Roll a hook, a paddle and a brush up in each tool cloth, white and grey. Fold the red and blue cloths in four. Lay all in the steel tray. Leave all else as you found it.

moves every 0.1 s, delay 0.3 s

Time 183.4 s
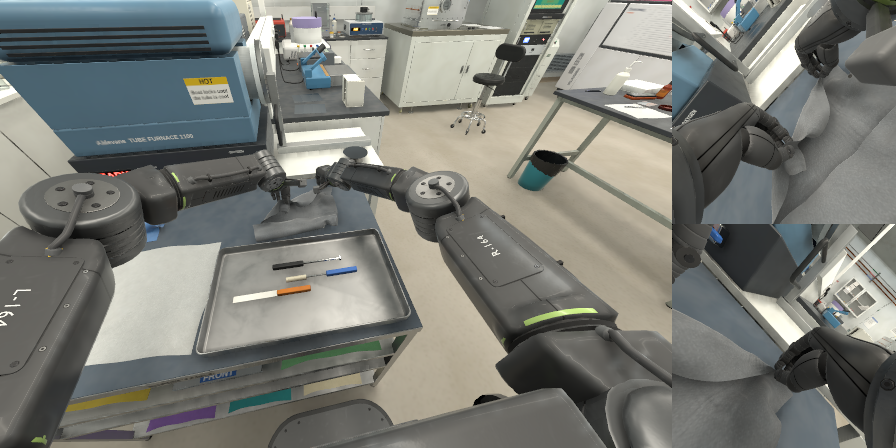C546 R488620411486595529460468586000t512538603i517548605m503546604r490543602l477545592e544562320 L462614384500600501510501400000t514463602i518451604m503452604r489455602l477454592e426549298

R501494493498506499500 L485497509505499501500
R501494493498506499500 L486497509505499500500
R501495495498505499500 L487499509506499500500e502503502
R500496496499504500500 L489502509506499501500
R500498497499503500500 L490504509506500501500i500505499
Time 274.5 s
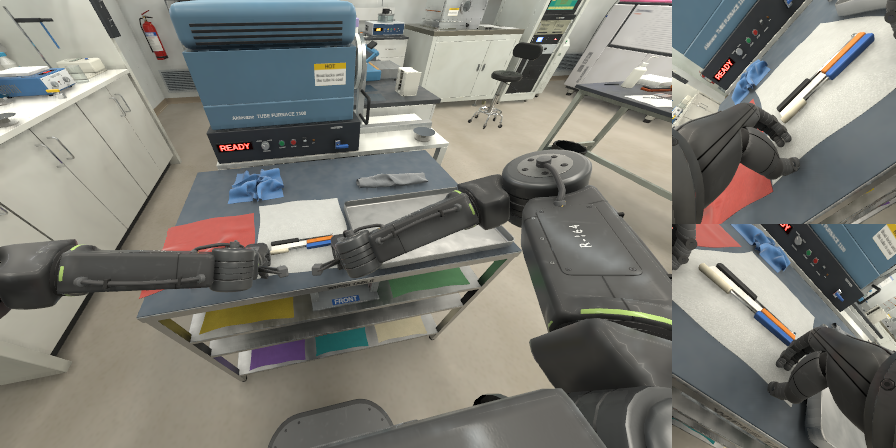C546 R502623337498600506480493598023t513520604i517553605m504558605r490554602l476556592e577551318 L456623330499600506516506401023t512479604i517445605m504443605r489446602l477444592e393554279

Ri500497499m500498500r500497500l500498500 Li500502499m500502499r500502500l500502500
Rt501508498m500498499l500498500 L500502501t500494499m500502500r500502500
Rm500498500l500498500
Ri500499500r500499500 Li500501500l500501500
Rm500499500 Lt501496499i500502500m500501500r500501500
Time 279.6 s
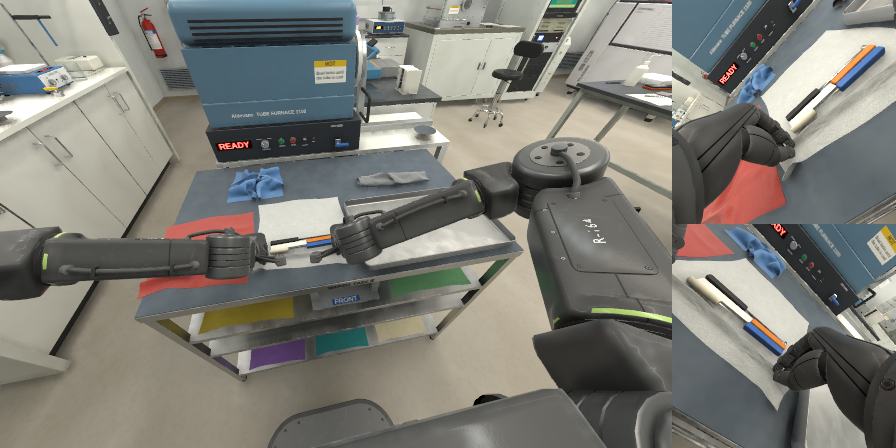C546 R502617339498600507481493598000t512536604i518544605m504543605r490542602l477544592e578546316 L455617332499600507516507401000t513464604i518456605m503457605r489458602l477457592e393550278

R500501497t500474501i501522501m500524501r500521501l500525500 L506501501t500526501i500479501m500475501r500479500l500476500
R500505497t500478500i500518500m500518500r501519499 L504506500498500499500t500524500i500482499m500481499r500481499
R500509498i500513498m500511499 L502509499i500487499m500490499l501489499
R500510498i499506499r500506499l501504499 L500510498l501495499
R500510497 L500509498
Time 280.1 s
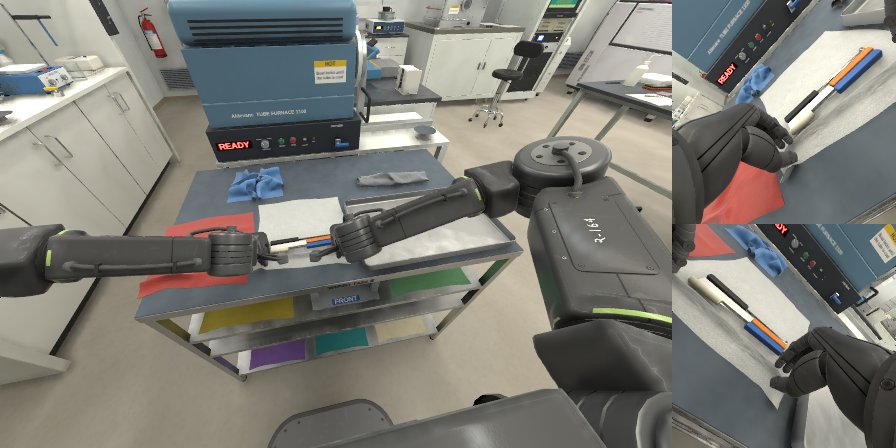C546 R502617339499600505481495598023t513522605i518556607m503558606r489558603l475560594e578546316 L457617332499600505516505401022t513477605i517444607m503441607r489442603l475440593e394549279

R501509497i500501500r500501500 L500509497
R501508496 L501508496
R501507496 L501507496
R501505495 L501505495
R501504495 L501505495
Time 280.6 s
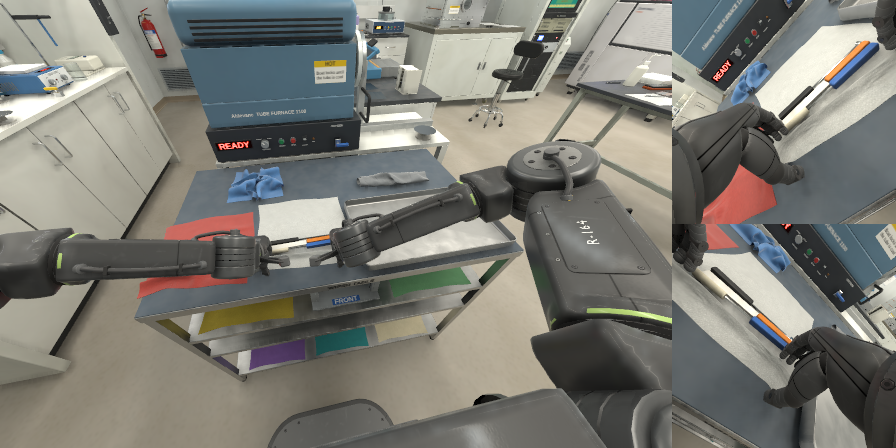C546 R502620338499600504480496598047t513510604i517569605m503569605r489569602l477571592e577548317 L457620332500600504516504401047t513490604i517431606m503431606r489431602l477429592e394552279

R501503495 L501504494
R501504495 L501503494
hold
Rt500497500 L501503497t500503501
R501503498
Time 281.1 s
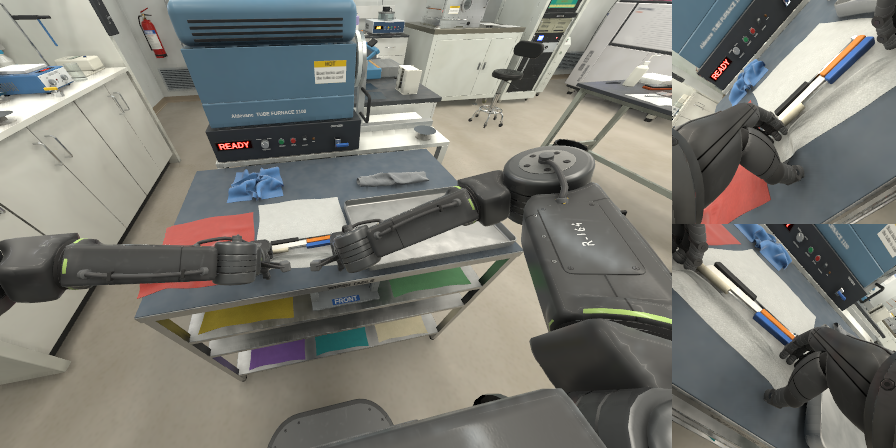C546 R502622337499600504481496598046t513510604i518569605m503569605r490569602l477571592e577550317 L457622331500600504516504401047t513490604i517430606m503431606r489431602l477429592e394553279

Rt500494501 Lt500506501
Lt501507501
Rt500493501 Lt501508501
Rt500497500r500498500l500498500 Lt501504501i500502500m500502500r500501500l500502500
R500503499499500500500t500496500i500498500m500498500 L500504499499500500500t501503500
R500503500498500500500t500499500i500497500m500497500r500497500l500497500 L500503500498500500500t501501500i500502500m500503500r500503500l500502500
Rt500502500i500498500m500499500r500495500l500496500 Lt501499500r500506500l499506500
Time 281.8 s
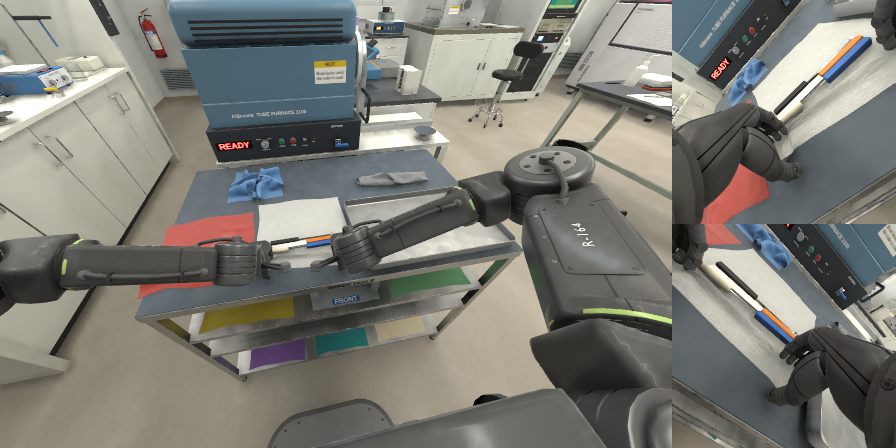C546 R502622336499600504481496598043t513513604i518569605m503569605r490569602l477571592e577550317 L457622330500600504516504401043t512487605i517431606m503431606r489431602l477429592e394553280

R500502501t501508500i500496500m500498500r500495500l500496500 L500503501t501493499i500504499m500502499r500506500
R500502502t501514498i500493499m500497499l500497500 L499503501t501486498i500507499m501504499l500504500
R500502503t501513498r500498500l500498500 L499503502501500501500t501488498r500502500l500502500
Rt501516496i500493499m500495499r500497500l500497500 L499502503t502483496i500507499m500505499r500502500l500502500
R500502503501500500500t501508499i500496500m500496500r500496500l500496500 L499502503t501489498r500504500l500504500
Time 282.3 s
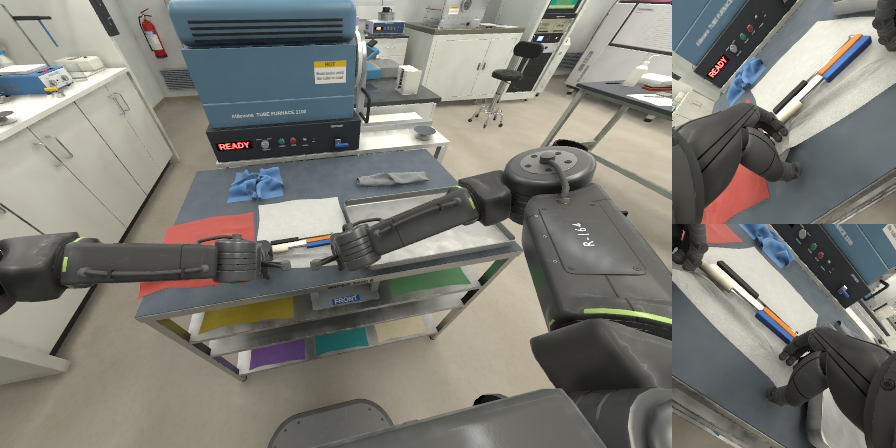C546 R502623336499600502480498598039t512515604i518565605m503566605r490563602l477565592e577550317 L457622330500600502516502401039t512486604i517434605m503434605r489437602l477436592e394553280

R500501502t501509498i500495499m500496500r500496500l500496500 Lt501489498i500506500m500504500
R500501501t501507498i500495499m500496500r500496500l500496500 L500501501t501492498i500506499m500504500r500504500l500504500
R500501501501500500500t500507498i500495499m500496500r500496500l500496500 L500501501t500493498i500507499m500505500r500504500l500504500
R500500501t500504499i500496500m500496500 L500501501500500500500t500495499i500507499r500504500l500504500
R500500501t500503500i500497500m500496500r500497500l500497500 L500501501t500496499i500506499m500504499r500503500l500503500
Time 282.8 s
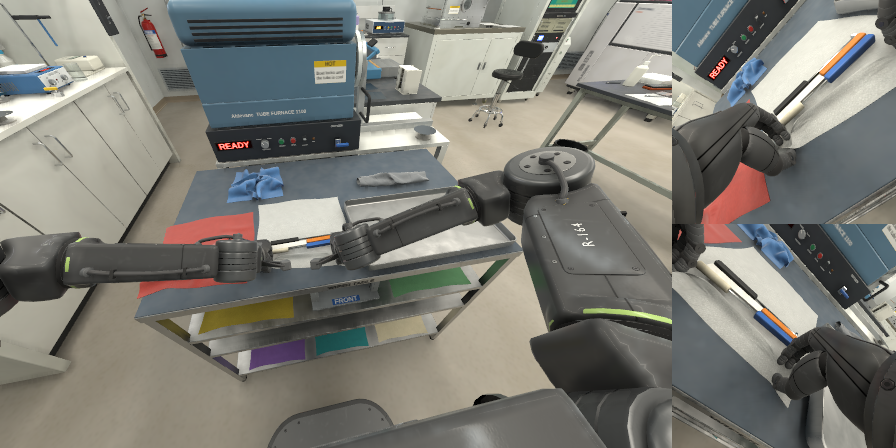C546 R502623337499600502480497598013t514532601i518556604m503560604r490558602l477560592e577550317 L457623331499600503516503401014t514468601i517442604m503441604r489442602l477440592e395553280

R500500501t499486504i500503502m500498501r500501500l501500500 L500501501i500505499r500503500l500503500
R500500501t499491504m500501501r500498500l500498500 L500501501501500500500t500497499i500505499m500503500r500503500l500503500
R500500501t500498501i500500501m500500501r500498500l500498500 L500501501i500505499e501497502
R500501502t499495502i500501501m500497501r500499500l500499500e496497501 L500500501t500497499i500505499m500502500r500502500l500502500e500497502
R500501502501500500500t500501500i500499500m500499500r500497500l500497500e497497501 L499500501t500497499i500505499m500502500
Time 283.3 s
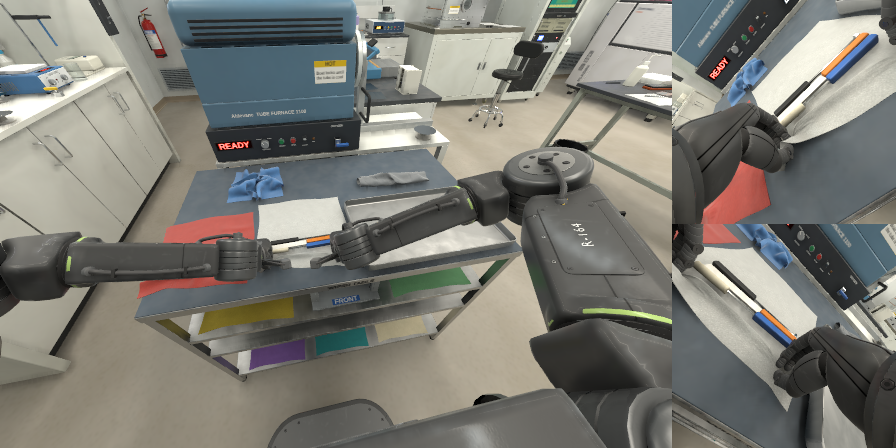C546 R502623338499600503480497598010t513531602i518552604m503557604r490555602l477557592e577550317 L457623332499600503516503401003t514462600i518447604m503447603r489447602l477445592e395553280

Rt500508498i500495499m500497499r500497500l500497500e496497501 Lt500498500r500502500l500502500
Rt501511496i500494498m500497499r500497500l500497500 Lt500499501i500503500
Rt500509498i500496499m500498500r500498500 Lt499502501i500502500r500502500l500502500
Rt500501500i500499500r500498500l500498500 L500501500t499504502i500501500m500500501
Rt499487504i500506502m500501502r500504500l500504500 Lt499505502i500499500
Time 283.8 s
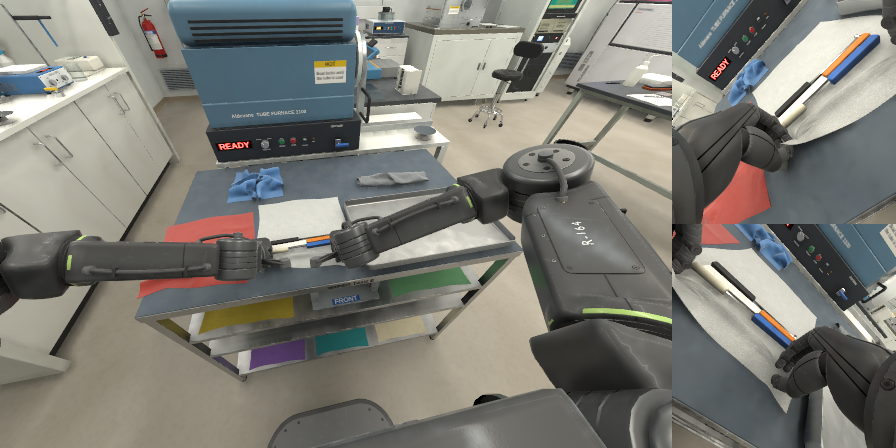C546 R502623339499600504480496598007t513532603i518550604m503554604r490551602l477553592e577549317 L457623333499600504516504401000t514462600i518449604m503449604r489450602l477448592e395553280

Ri500507502m500502502 Lt499505502m500499501r500501500l500501500
Ri500508502 Lt500505502i500498501
Rt499490502i500506501
Rt499490502m500503501 Li500498501
Rt499489502 Lr500501500l500501500
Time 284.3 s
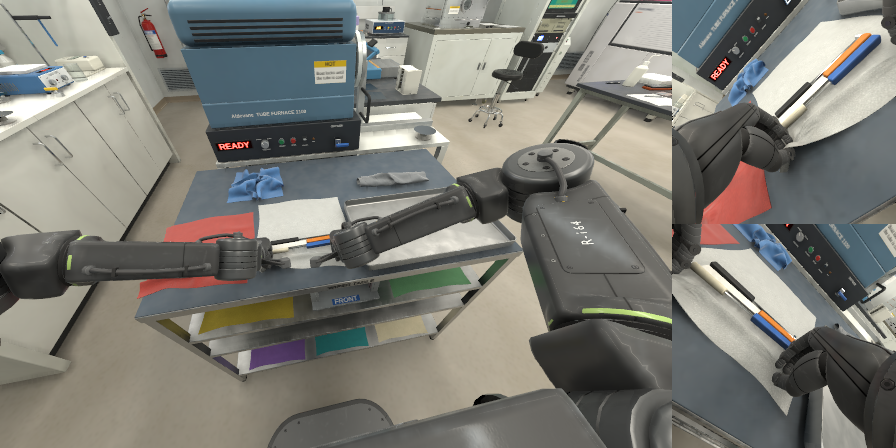C546 R502623339499600504480496598007t513532603i518552605m504552605r490553602l477555592e576549317 L457623333499600504516504401004t513466602i518449604m503450604r489452602l477450592e395553280

R500501499t499489502 Lt500500501i500501500m500500501
R501499499t499488502i500501500 L500501500t500498500
R501497498t499488502 L500500500t500494498i500503499m500502500l500501500
R501495498t499488502i500498500 Lt501493497i500504499m500503499r500501500
R501494498i500497500m500499500 L500500500l500501500
R500492498t500495501 L500499500r500501500
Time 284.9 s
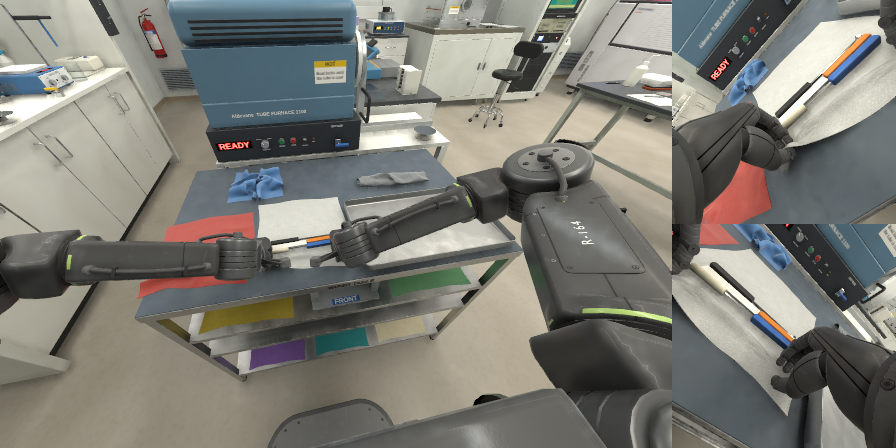C546 R502623339499600504480496598015t513528604i518557606m504554606r490554602l477556592e576549317 L457623333499600504516504401003t513466603i518450604m503450605r489453602l477451592e395553280

R499492496501499500500t501500499i500503499m500504499r500505500l500505500
R497492493503497501500t501503499i500504500
R496493490504496501500i500505500r500505500l500505500 Li499504499
R495493489505495501500t500497500i500507500m500506500r500506500l500506500
R495493488506494501500
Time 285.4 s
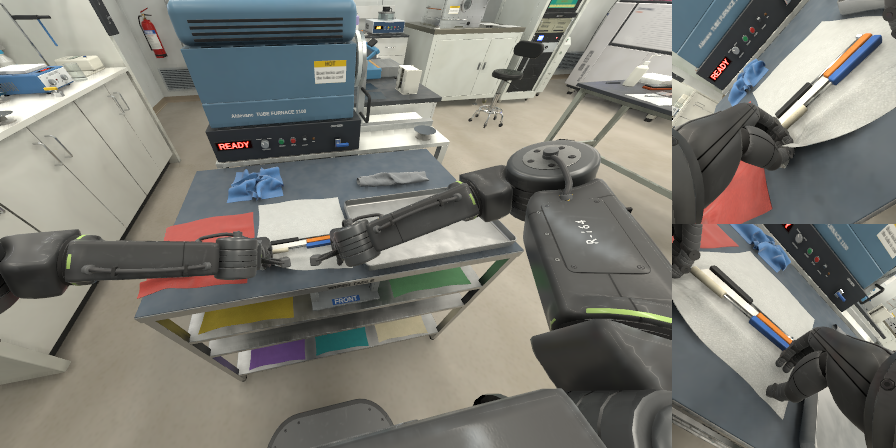C546 R502620339499600504480496598026t512517606i518555605m504555606r490555602l477557592e577548317 L457623333499600504516504401000t513464602i518451604m503452604r489454602l477452592e395552280

R494493488506493502500t500492500i500508500m500508500r500508500l500508500 Lt501495498
R495494489505494502500m500506500
Ll500501500
hold
hold
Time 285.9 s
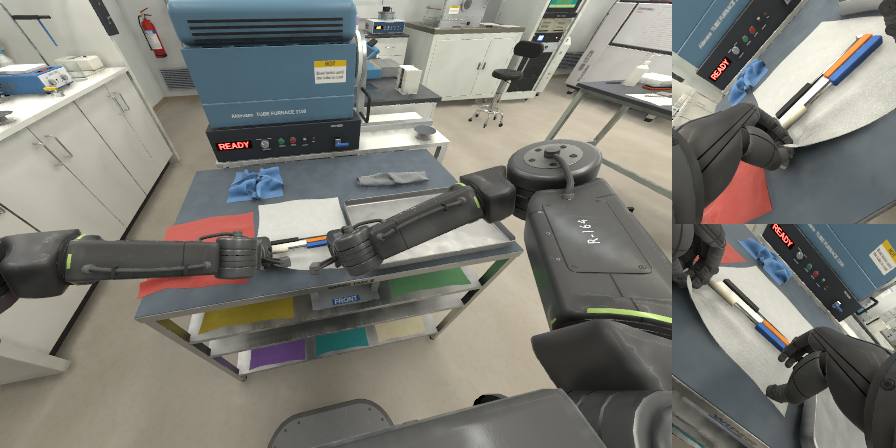C546 R500618335497599510474489596037t512515605i518564605m503564605r490565602l477566592e577547317 L457623333499600504516504401000t513464602i517451604m503452604r489454602l477452592e395552280

R500499499501500500500
hold
hold
R500500499
L500498501
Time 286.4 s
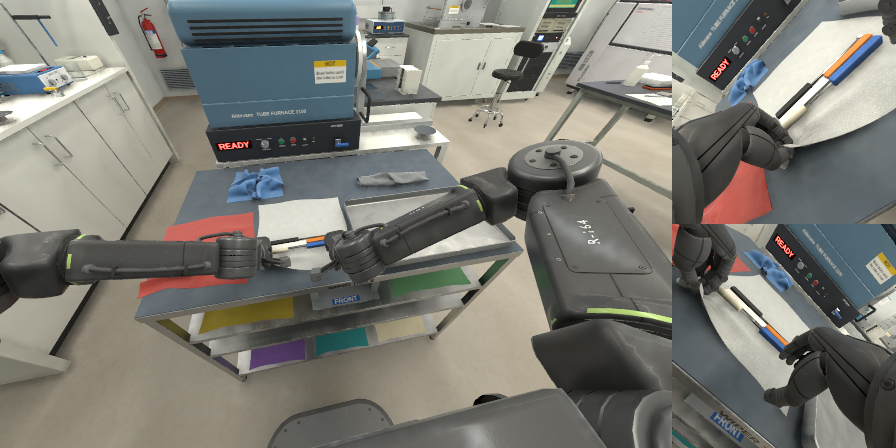C546 R499617334495599513471486595045t512511605i518568605m503568605r490568602l477570592e578548317 L457623333499600504516504401000t513464602i517451604m503452604r489454602l477453592e395552280

L500494503499501500500
L500491505499502500500
L500489505499503500500
L500488506499503500500
L500488506
L500487506499502500500
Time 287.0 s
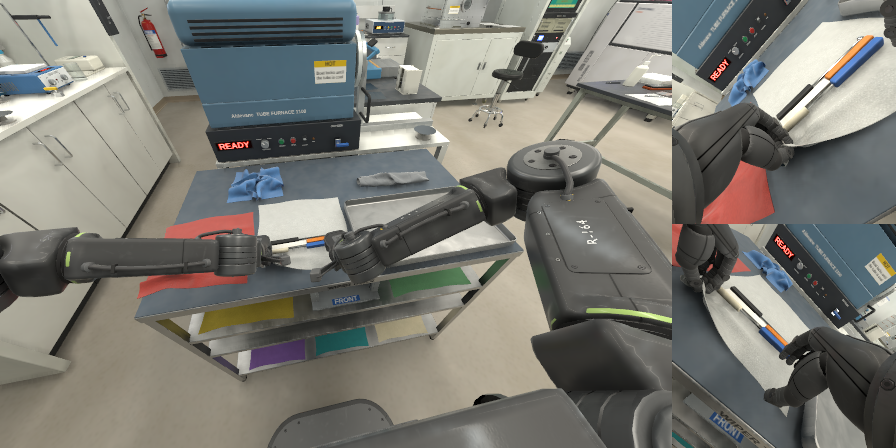C546 R499617334495599514471486595045t512511605i518568605m503568605r490568602l477570592e577548317 L457622334499600503515503401000t513464602i517451604m503452604r489454602l477453592e395552280

L500487506499502499500
L500487506498503499500
L500488506
L500490505499503500500
hold
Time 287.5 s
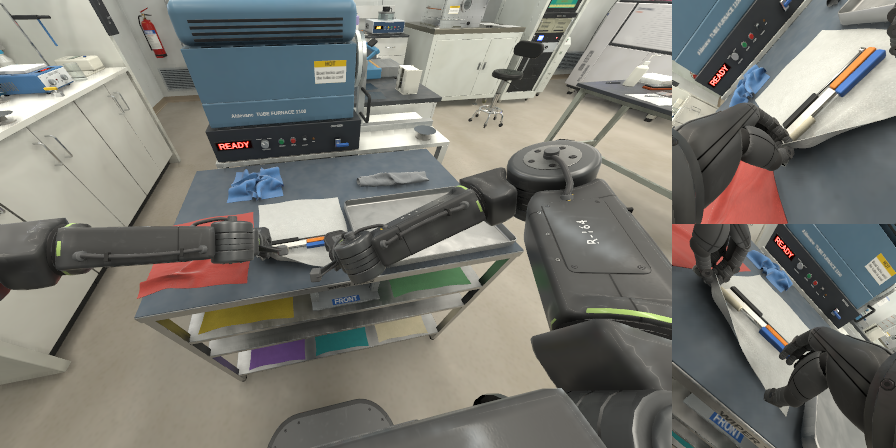C546 R499617334495599514471486595045t512511605i518568605m503568605r490568602l477570592e577548317 L457617337500600502512502401000t513464602i517451604m503452604r489454602l477453592e395549280

L500496501
L500498500
L500499500500500500500
hold
hold
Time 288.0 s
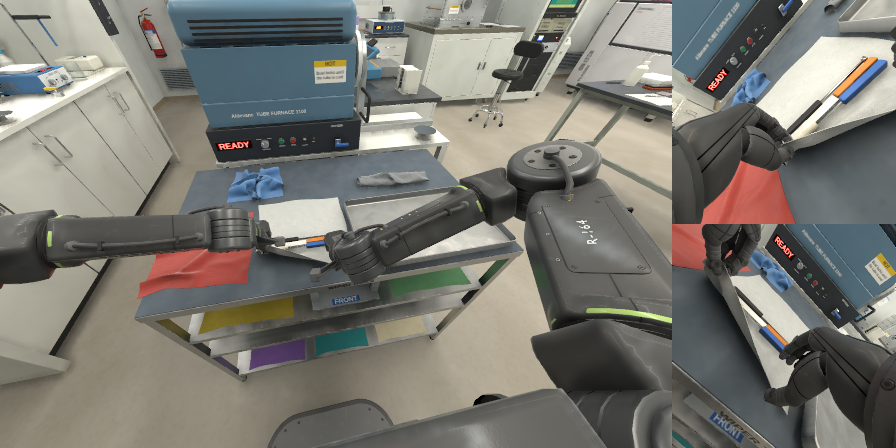C546 R499617334495599514471486595045t512511605i518568605m503568605r490568602l477570592e577548317 L456614339500600500509500400000t513464602i517451604m503452604r489454602l477453592e395547279

R494502500500497500500 L500498499500501500500t501490496i500506498m500502499
R487504502500494500500t500501500i500499500m500499500r500499500l500499500 L499497499500502500500t502489496
R482506503500491500500 L499496499500503500500r500501500
R480507504500491500500 L498496499i500507497m500503499
R484507503500493500500 L499497499500502500500t501489495
R490507502 L499497499
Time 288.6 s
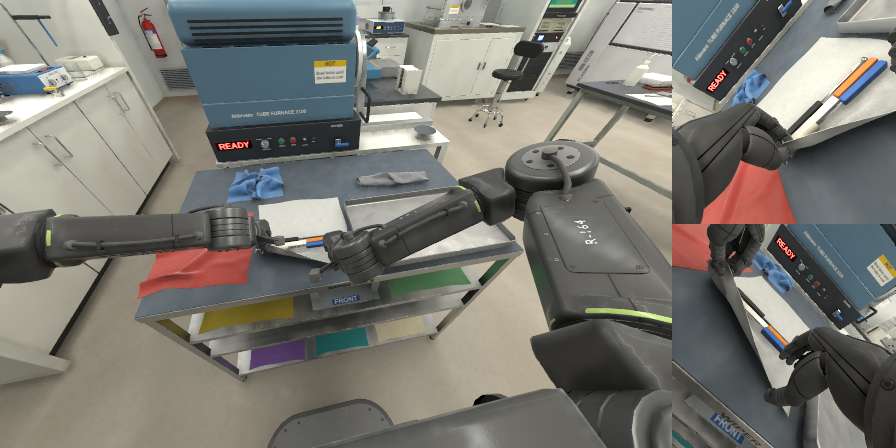C546 R498618334495599513469486594044t512511605i518568605m503568605r490568602l477570592e576548317 L456613339500600500508500400000t513463602i517451604m503453604r489454602l477453592e395547279

R495506501
R497506501t500502500i500498500m500498500r500498500l500498500 Li499508498
R499504502t500505500i500497500m500499500
R499502503500501500500t500502500i500498500m500498500r500498500l500499500
R500501503t500503500i500498500r500494500l500495500e498496501 Lr500501500l500501500
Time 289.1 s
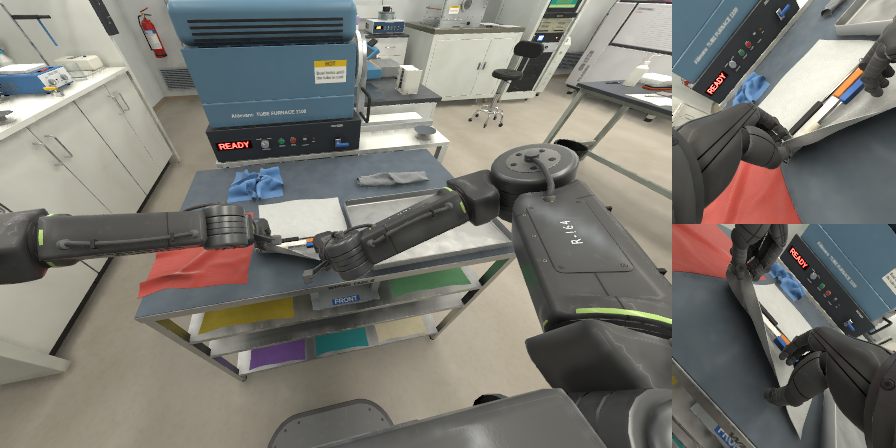C546 R492620335494599513461486591043t512512605i518567605m503567605r490568602l477569592e573550318 L456612339500600500506500400000t513462602i518450604m503454604r489455602l477453592e394546278

R500500503499501500500t501508499i500495500m500497500r500493500l500493500e496495501 Li500509497
R500500503499501499500t500503500i500496500m500496500r500497500l500497500e497495501
R500500503t500504500m500498500r500496500l500496500e498498501
R500500503499501499500t500509498i500495499m500496499r500496500l500496500
R500499503t500503500i500496500m500496500r500497500l500497500
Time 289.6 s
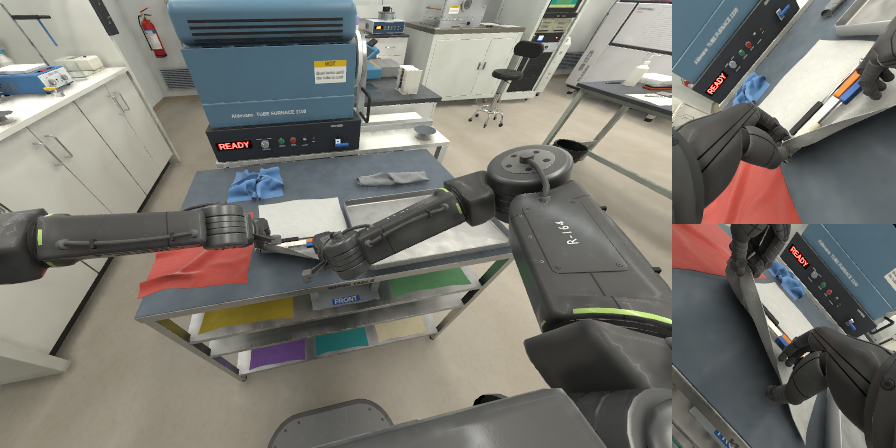C546 R492622336494599512462486591037t513515605i518564605m503565605r490563602l477565592e572550318 L456612339500600500505500400000t513462602i518451605m503454604r489456602l477454592e394546278

R500500503499501500500m500496500
R500500503499501500500t500501500m500500501r500497500l500497500
R500500503t501510498i500495499m500498500r500496500l500496500
R500499503499501500500t501517495i500492498m500496499
R500499502t501516495i500491497m500495498r500498500l500497500
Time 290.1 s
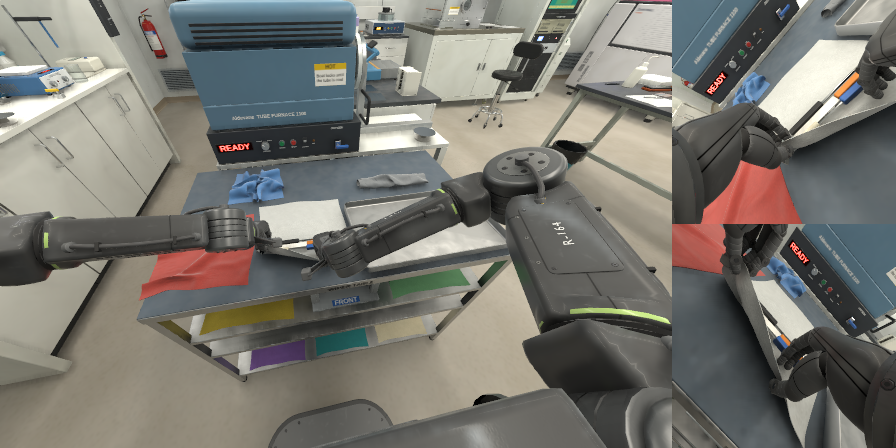C546 R492624338496599511463488592022t513523604i518557605m504559605r490557602l477559592e571551319 L456614339500600500505500400000t513462602i518451605m503454604r489456602l477454592e394547279

Rr500498500l500497500
Rt499487504i500505502m500500501r500502500l500502500
Rt498483505i500507503
Rt499484504i500506502
Rt500495501i500502500
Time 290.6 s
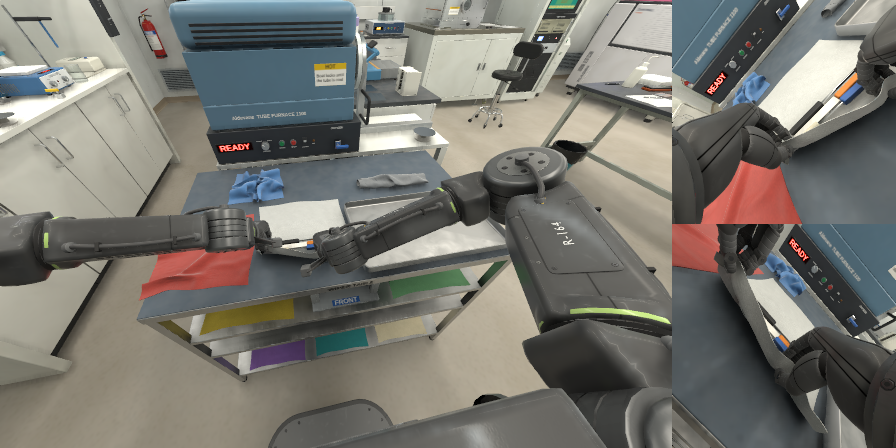C546 R492624339496599510464489593001t514538600i518549603m504554604r490553602l476554592e571551319 L456614339500600500505500400000t513462602i518451605m503454604r489456602l477454592e394547279

hold
Rt500502500i500499500
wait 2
R505499500500502500500m500499500
R509499501499503499500t500501500i500499500r500499500l500499500
R512499501499504499500m500499500
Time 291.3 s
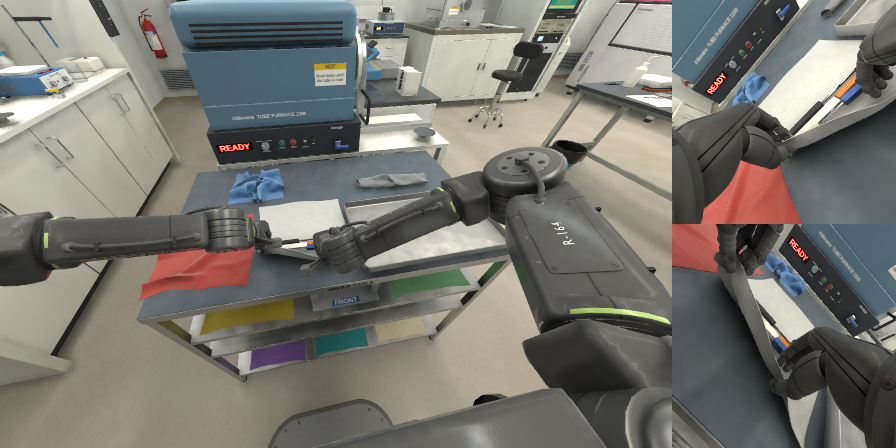C546 R491624339496599510464489593018t513524605i518555606m504555605r490555602l476557592e571551319 L456614339500600500505500400000t513462602i518451605m503454604r489456602l477454592e394547279

R514498502499504499500t500502500r500498500l500498500
R514498502499504499500t500501500i500499500m500499500r500499500l501499500
R514498502498504500500t500501500m499500500r500499500l501499500
R514498502498504500500m500499500
R514498502498504500500
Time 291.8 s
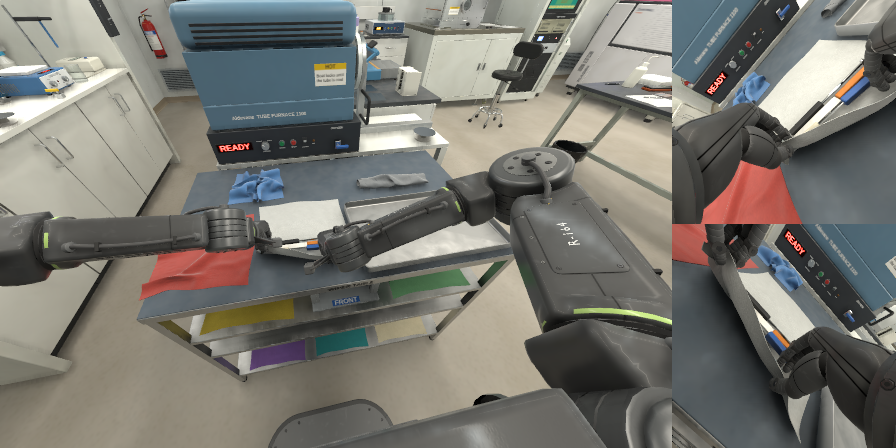C546 R495624340497600509467491594016t513525605i518554606m504554605r490554602l476555592e573551318 L456614339500600500505500400000t513462602i518451605m503454604r489456602l477454592e394547279

hold
R506499500
hold
Rt500503500i500497500m500497500r500498500l500498500
Rt500505499i500497500m500499500r500494500l500494500
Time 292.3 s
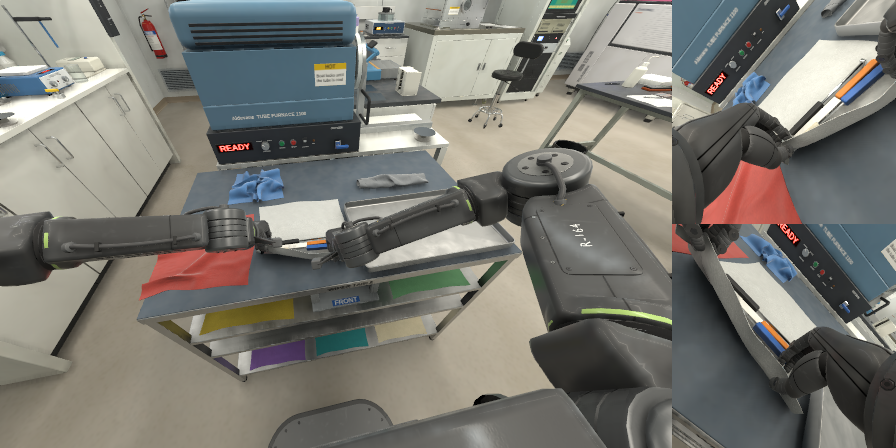C546 R500623341497600507472493596015t513526605i518553606m504553605r490553602l477555592e577551317 L456614339500600500505500400000t513462602i518451605m503454604r489456602l477454592e394547279

R501499500t500503500m500498500r500497500l500497500
Rt500502500i500498500r500495500l500496500
R500499500t500506498i500496498m500498499r500496500l500496500
R500499500t500501500i500499500m499500500r500499500l500499500
Rt500504499i500497500m500499500r500498500l500497500
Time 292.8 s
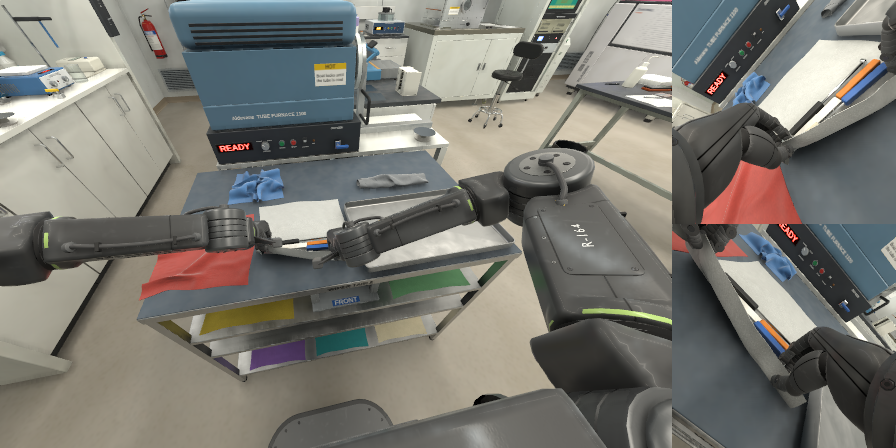C546 R500623341498600507472493596009t513529604i518550606m504551605r490549602l477550592e578551317 L456614339500600500505500400000t513462602i518451605m503454604r489456602l477454592e394547279

Rt500507498i500496499m500498500
Rt501510496i500494498m500497499r500497500
Rt501509497m500497499l500498499
R500499500
Rt501506498
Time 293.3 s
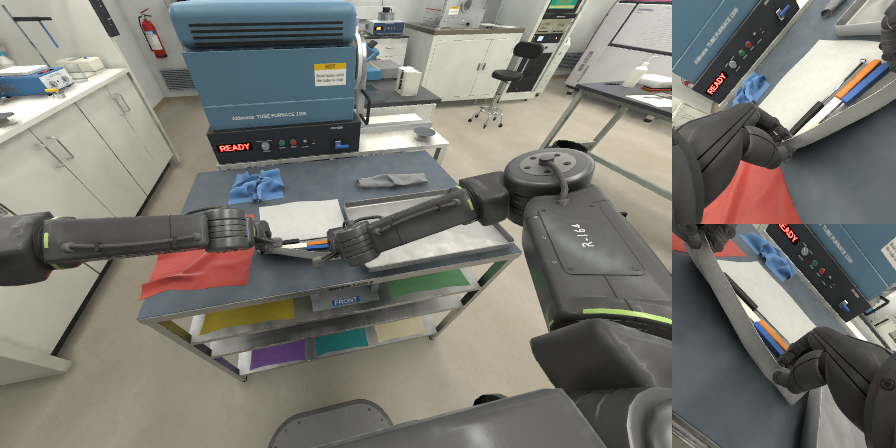C546 R500623341498600507472493596000t513536603i518546605m503549605r490545603l477546592e578550317 L456614339500600500505500400000t513462602i518451605m503454604r489456602l477454592e394547279

Rt501506498i499495499
Ri499495498m500499500r500499500
hold
Rt501507497i500494498l500499500
Rm500499500
hold
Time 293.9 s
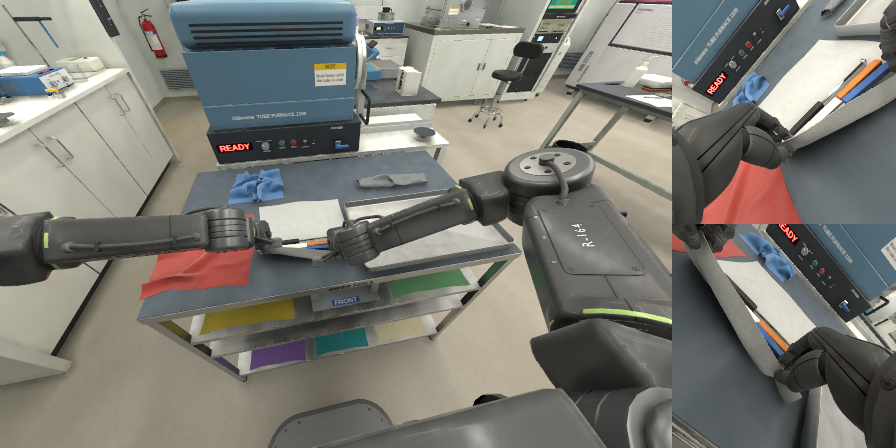C546 R500623341498600507472493596000t513537603i518546605m503547604r490543603l477544591e578550317 L456614339500600500505500400000t513462602i518451605m503454604r489456602l477454592e394547279

hold
Rr500499500
hold
R500497502499500499500 L500500500499499500500
R499493506497501499500 L500500502
R499489510496501498500 L499500503498498500500
R498488513494501498500 L499500504497498500500
R498487514494501498500 L499500504497498500500
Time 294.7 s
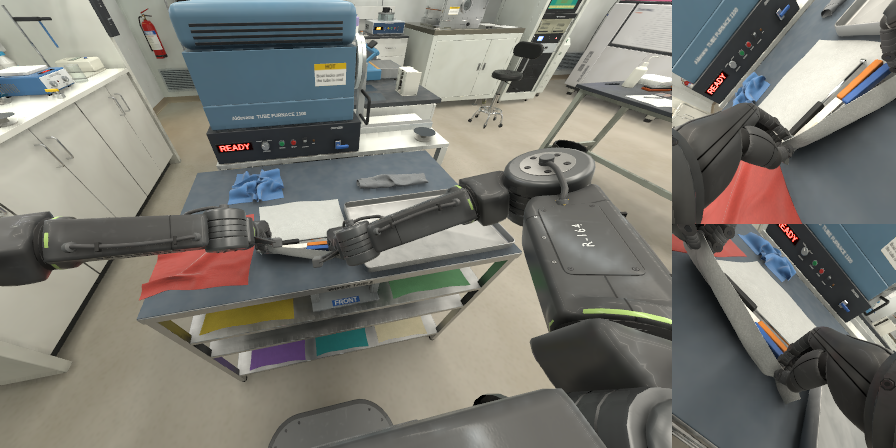C546 R500623341498600506472493596000t513537603i518545605m503546604r490542603l477543591e578550317 L456614339500600500506500400000t513462602i518451605m503454604r489456602l477454592e394547279

R498486514494501499500 L499500504497498500500
R498486514494501499500 L499500503497498500500
R498486513494501498500 L499500504497497500500
R498489511
R499492506497500499500
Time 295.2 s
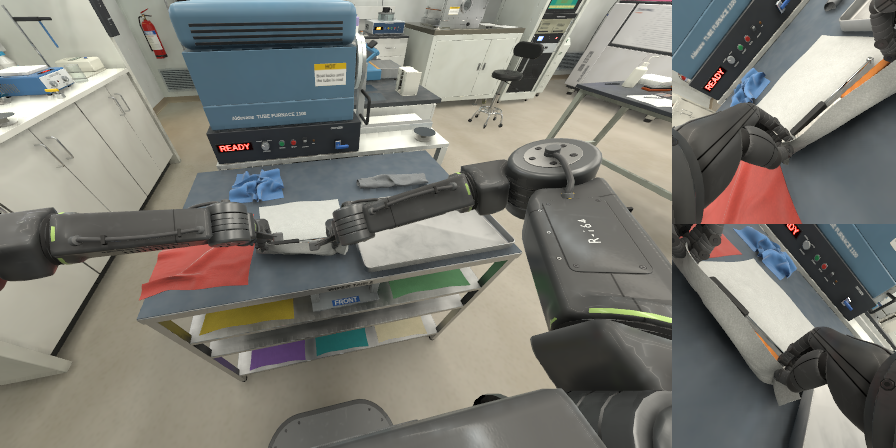C546 R499619346500600499473501596000t513537603i518545605m503546604r490541603l477543591e576547317 L455615340500600496508496400000t513462602i518451605m503454604r489456602l477454592e395547280

hold
hold
hold
hold
R499501504498501499500 L499501503497500499500
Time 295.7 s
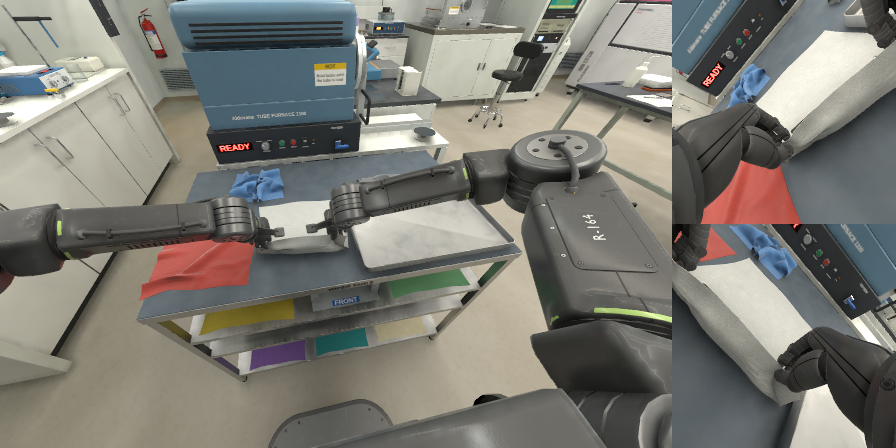C546 R499615349502600494474507596000t513537603i518545605m503546604r490541603l477543591e575544317 L455615341500600494511494401000t513462602i518451605m503454604r489456602l477454592e396547281

R498502508496501499500 L499502506495499499500
R498503512494501498500 L498503509493499499500
R498503514493501498500 L498503511493499499500
R498503514493501498500 L498503511493499499500
R497502514493501499500 L498503511493499499500
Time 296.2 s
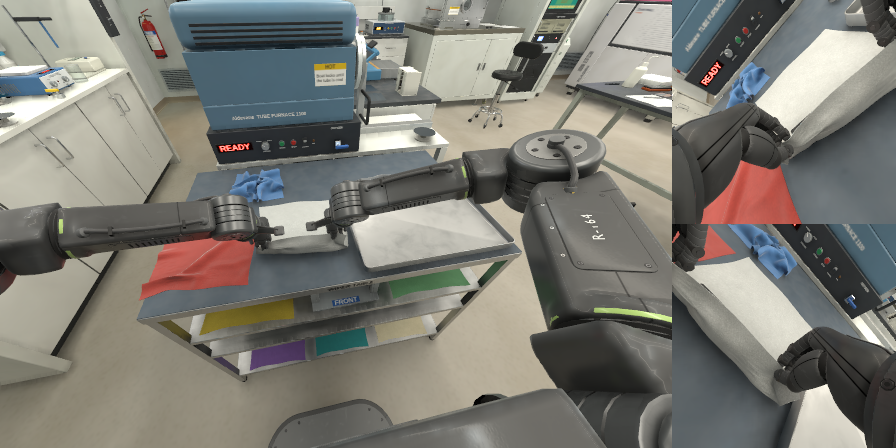C546 R499615351502600492474508596000t513537603i518545605m503546604r490541603l477543591e574544317 L455615342501600492511491401000t513462602i518451605m503454604r489456602l477454592e397547281

R497503513493501499500 L499504510493499499500
R497505512493501499500 L499505509493499499500
R497506511493501498500 L499506508492499499500
R498507510493501498500 L499507508492499499500
R498508510493501498500 L498507508492499499500
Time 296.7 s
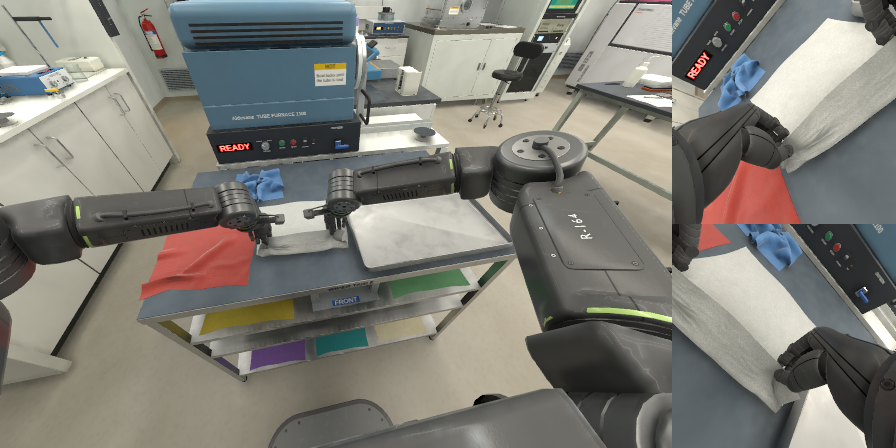C546 R498617356504598482476518595000t513538603i518545605m503546604r490541603l477543591e571545318 L454617346502598482512482402000t513461602i518451605m503454604r489456602l477454592e400548284

R498507509493501498500 L498507508493499499500
R499505507495501499500 L499505506t502490496
hold
hold
hold
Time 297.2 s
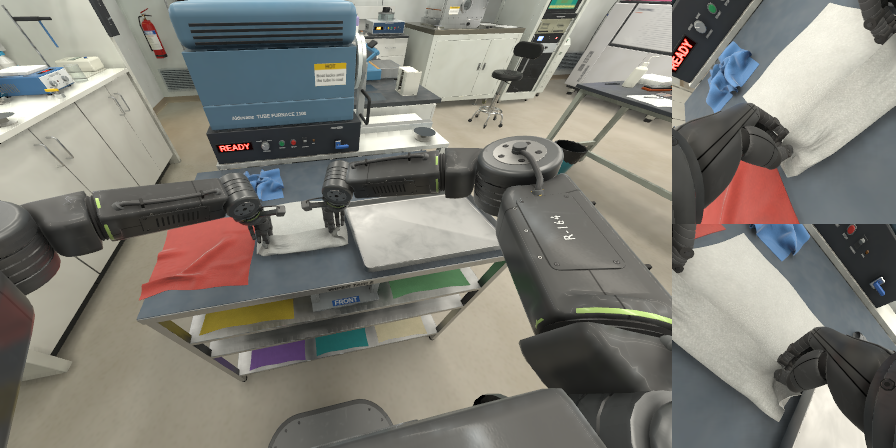C546 R497619360507596473478528593000t513538603i518545605m503546604r490541603l477543591e566548320 L454619349504596472513471405000t513461602i519451605m503454604r489456602l477454592e404550287

Lm500502500
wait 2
Lt502490496m501503499r500501500l500501500
Rt501506498i499495498r500501500 L500499499t502491496m501502499
R500499501t500501500i499498499m500501500r500503500l500503501 L500499501t501497499i499506498m501500500r500498500l499498500
R500499502t500493502i499504500m500504501r500507500l500507501 L500499502t500508502i499501500m500496501r500493500l499493500
R499499503t500490502i500505500m500505501r500507500l500507500 L500499503t500511502i499499500m500495501r500493500l500493500
R499499503t500489501i500506500m500505500r500507500l500506500 L499499503t500514502i499496500m499493501r500493500l499493500
